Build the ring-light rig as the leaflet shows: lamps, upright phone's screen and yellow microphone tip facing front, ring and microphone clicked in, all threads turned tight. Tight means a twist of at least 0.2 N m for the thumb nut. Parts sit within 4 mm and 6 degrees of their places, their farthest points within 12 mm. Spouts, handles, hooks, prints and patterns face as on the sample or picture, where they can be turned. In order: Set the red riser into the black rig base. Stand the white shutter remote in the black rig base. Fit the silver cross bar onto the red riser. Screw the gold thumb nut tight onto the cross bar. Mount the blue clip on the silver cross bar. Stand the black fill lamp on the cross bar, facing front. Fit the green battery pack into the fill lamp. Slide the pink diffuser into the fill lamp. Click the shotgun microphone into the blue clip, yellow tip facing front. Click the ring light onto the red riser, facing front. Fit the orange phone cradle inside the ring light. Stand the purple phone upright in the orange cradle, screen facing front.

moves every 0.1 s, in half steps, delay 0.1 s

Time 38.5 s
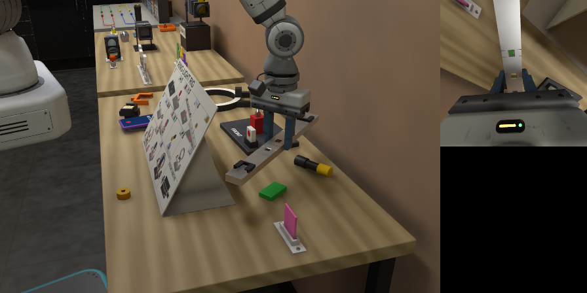C526 R531600461499600502414498551035e472469461

R479476596502462502500
R479478594502464500500
R477480592502464500500
R478480590500462500500
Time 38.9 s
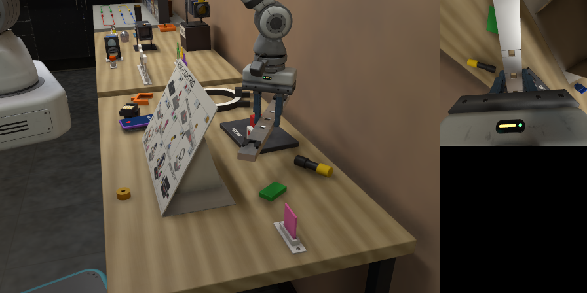C526 R526595481497600502403497526035e469465472

R478482590500462498500
R478484588500462498500
R478484586500462498500
R481488584500464498500
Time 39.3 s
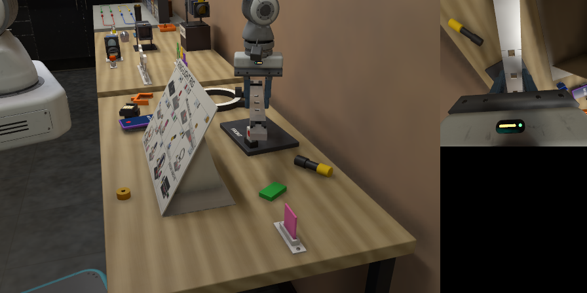C526 R522592499498600501400498498035e465463482

R479496580500464498500
R481506572500462498500
R482516560500464498500
R489530541500474500500
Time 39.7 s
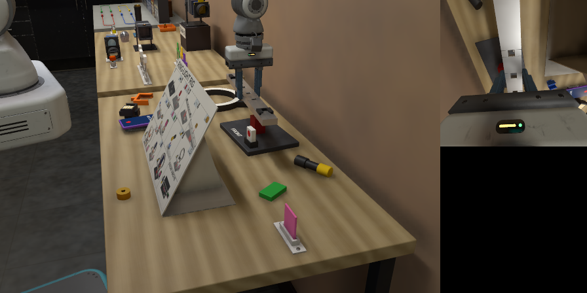C526 R518593514499600500404499472035e463464491

R495538521500484500500
R497528508500492500500
hold
hold
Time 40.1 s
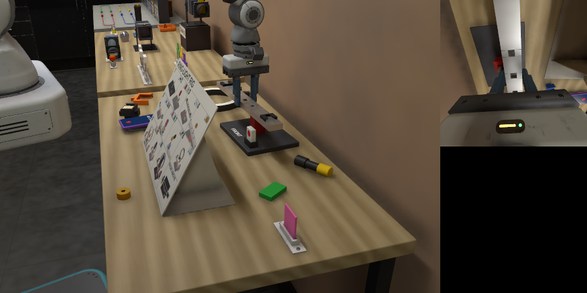C526 R517599517499600500406499465035e465468494

hold
R514500502
R527502508
R535504512
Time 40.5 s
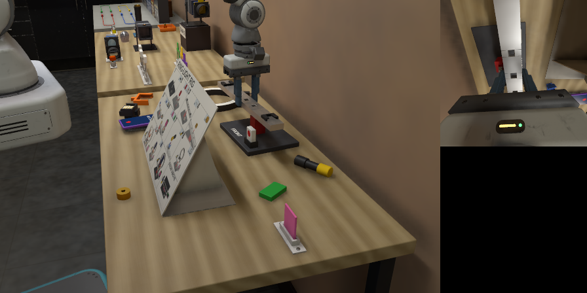C526 R520599518499600500406499465035e466469494

R533506511
R525512508
R519518507
R512520504
